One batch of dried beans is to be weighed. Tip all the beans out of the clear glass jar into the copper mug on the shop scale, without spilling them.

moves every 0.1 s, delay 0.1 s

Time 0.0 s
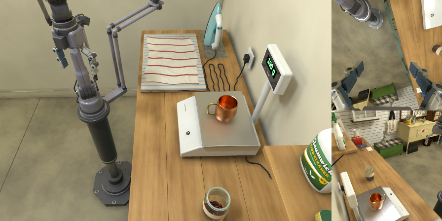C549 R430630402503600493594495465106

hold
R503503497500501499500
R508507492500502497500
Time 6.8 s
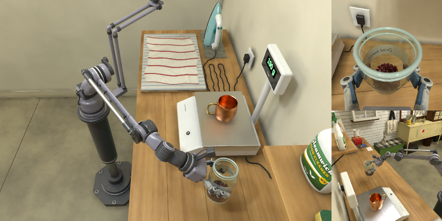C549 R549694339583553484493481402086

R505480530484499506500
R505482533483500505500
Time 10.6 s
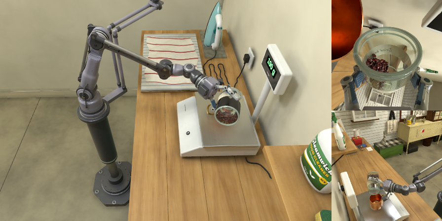C549 R561675403564511424529405511086

R501495504492500502500
R501496504493500502500
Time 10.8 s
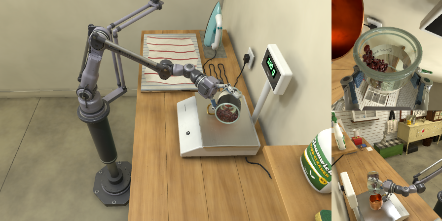C549 R561674404564508423531406516086

R501497504493500502500
R502496504493500503500
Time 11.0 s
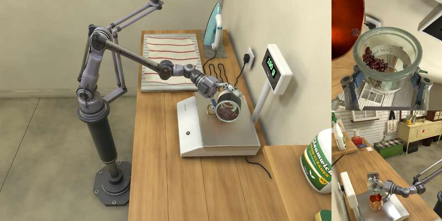C549 R561673404564504423532408521086

R502496503493500503500
R501496503494500502500
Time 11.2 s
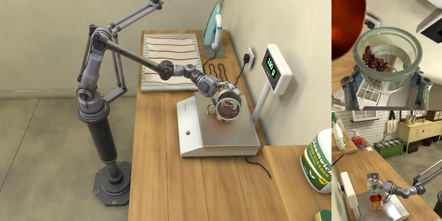C549 R562672405564502423534410526086

R501496504493500502500
R502496504493500502500
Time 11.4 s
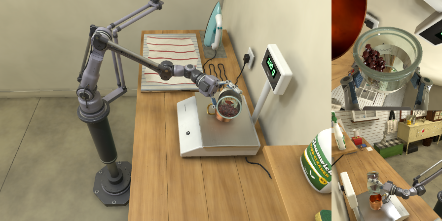C549 R562672406564499423535411530086

R502496504493500502500
R501497504493500502500
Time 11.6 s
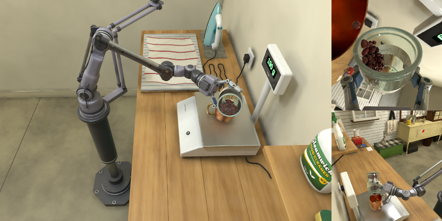C549 R562671407564496423537414535086

R501497505494500502500
R501496505494500502500
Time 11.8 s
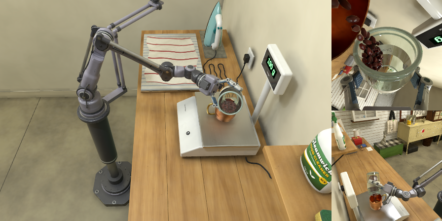C549 R563671408564493423538416540086

R502496505493500503500
R502497504493500503500
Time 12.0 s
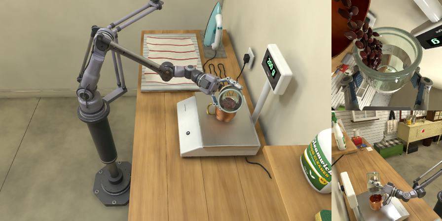C549 R563670409564490424539419543086

R502497505493500502500
R501496505493500502500
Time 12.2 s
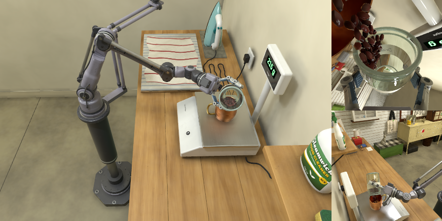C549 R563669410564487424541422548086

R502496506492500503500
R502496507491500503500
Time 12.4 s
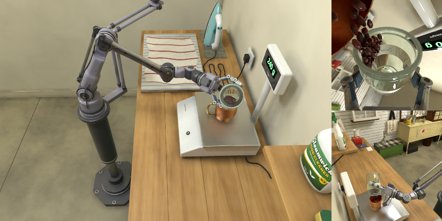C549 R563668411564484425542426552086

R503496508490500503500
R503496508490500503500
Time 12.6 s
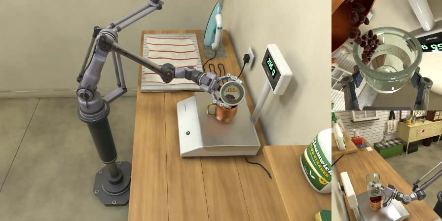C549 R564668413565480426544430557086

R503496509489500504500
R503496509489500504500
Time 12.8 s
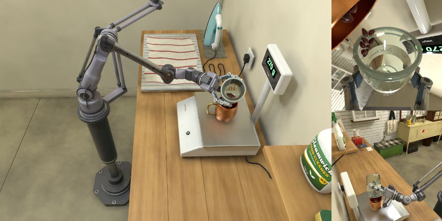C549 R565667415565476428545436562086

R503497508491499503500
R502499506493499502500
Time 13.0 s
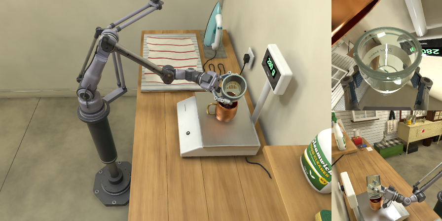C549 R565666417566472430547443567086

R501499503496500501500
hold
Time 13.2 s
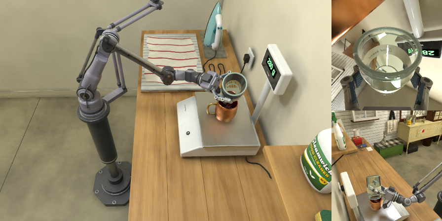C549 R566666418567470432547447570086

hold
hold
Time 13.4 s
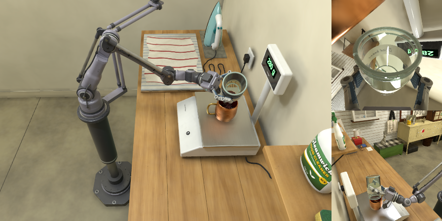C549 R566666418567469432548447570086

hold
R499500498503500499500
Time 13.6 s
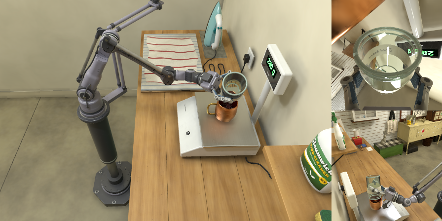C549 R566666418567469432548447570086

R499501496506500498500
R498501492511500496500
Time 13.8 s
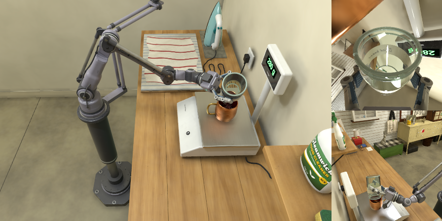C549 R565666417566471431547445569086

R496502488516500495500
R495503486518500495500
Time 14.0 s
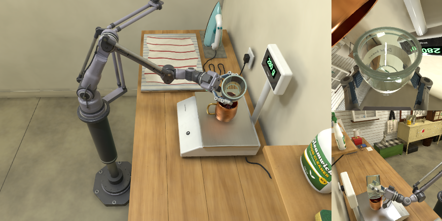C549 R565666415565476428545437563086

R495503485518500494500
R495503483517500494500
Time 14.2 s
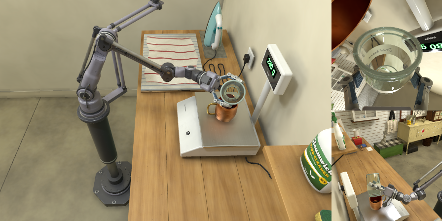C549 R564667412565483426543427553086

R495504482517500494500
R495504481518500494500
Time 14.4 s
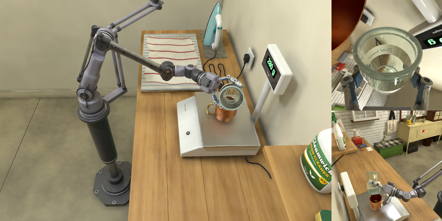C549 R563668408564490424539419543086

R494505481518500494500
R494505480518500494500
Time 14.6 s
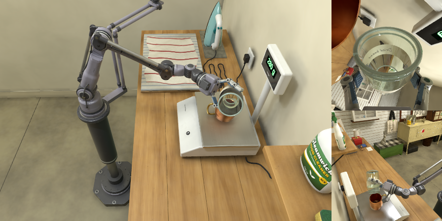C549 R562669404564498423535412531086

R494505480518500494500
R494506479518500495500
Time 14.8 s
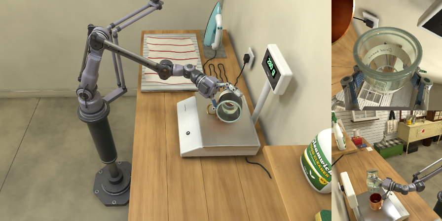C549 R561671400564506423531407519086

R494506478518500494500
R494506478517500494500
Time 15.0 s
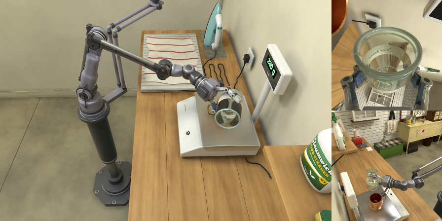C549 R559672395564514425527404505086

R495507478517500494500
R494507477518501494500
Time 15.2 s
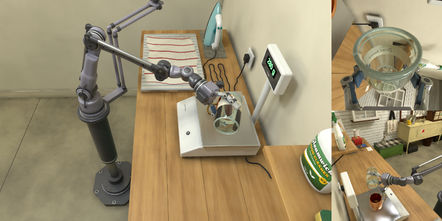C549 R558674390565521427523403493086

R494508476518501494500
R494508476517500494500
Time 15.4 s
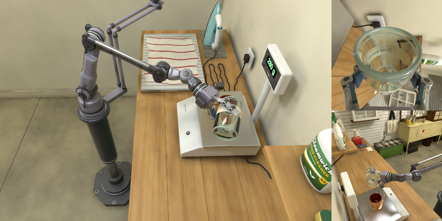C549 R557675385566528430518404479086

R494508475517500494500
R494509475518500494500
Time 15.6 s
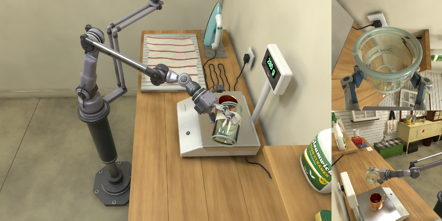C549 R556677380567534434514407466086

R494510475518500494500
R494510475518500494500
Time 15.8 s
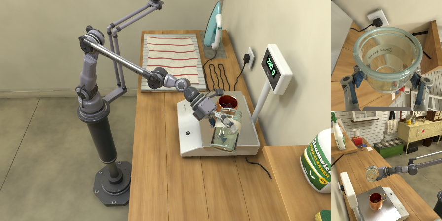C549 R555680374569540439510412454086

R495510475518500494500
R495511474518501494500
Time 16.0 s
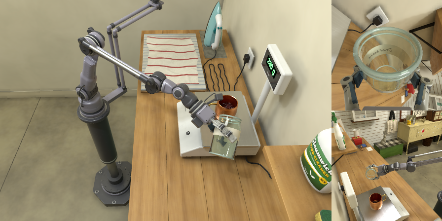C549 R554682369571545445507419442086

R495513474518501494500
R494514474518500494500
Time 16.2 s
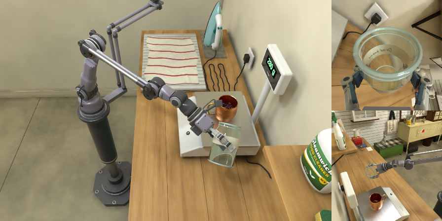C549 R553685363572549451503427432086

R494514475517500494500
R495514475518501494500
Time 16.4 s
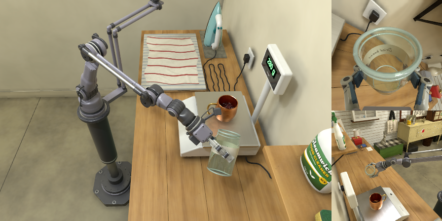C549 R552688358575552458500437422086

R495515475518501494500
R495517474518500494500
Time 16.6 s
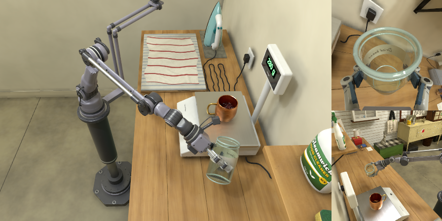C549 R551691352577554465497448414086

R495519475518500494500
R496519476518500494500
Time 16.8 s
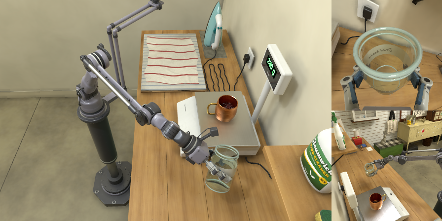C549 R550695347579554472495460408086

R496521477517500494500
R496523477517500494500
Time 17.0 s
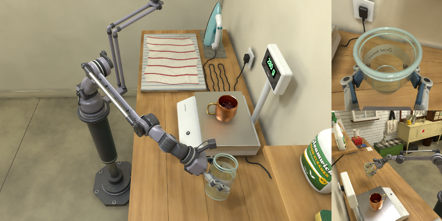C549 R550699341582554480494474404086

R496527477517501494500
R496532478514501495500
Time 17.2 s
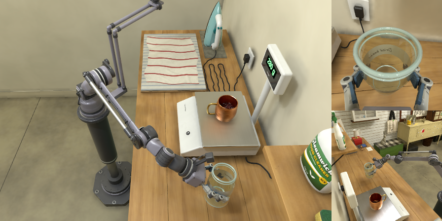C549 R549704336584553487493487401086

R496535481510500497500
R497532487505500498500
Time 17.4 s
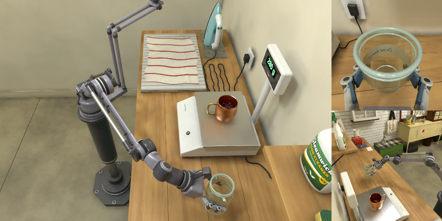C549 R548712332586551491492497400086

R498528492
R500520497
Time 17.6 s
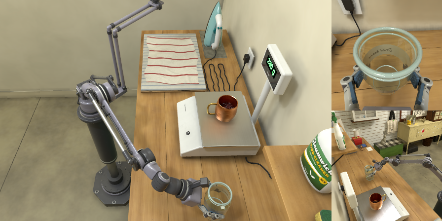C549 R548719329587550493492500400086

R500512499500500501500
R500505500
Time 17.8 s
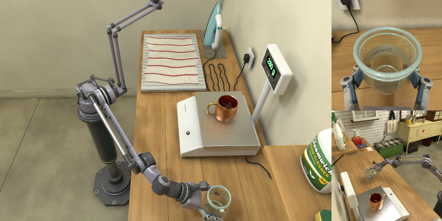C549 R548723328586550493492499400086

hold
hold
R500501500500500500520
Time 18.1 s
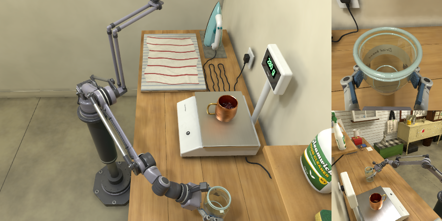C549 R548723328586550493492500400086

hold
hold
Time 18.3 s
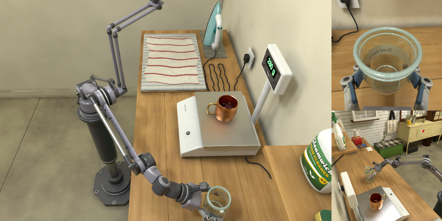C549 R548723328586550493492500400086

hold
hold
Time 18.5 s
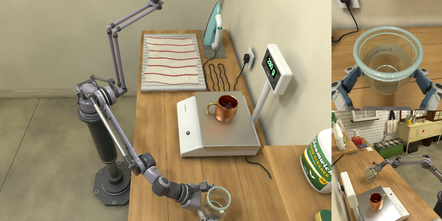C549 R548724328586550493492500400106

hold
R496497501
R489493501
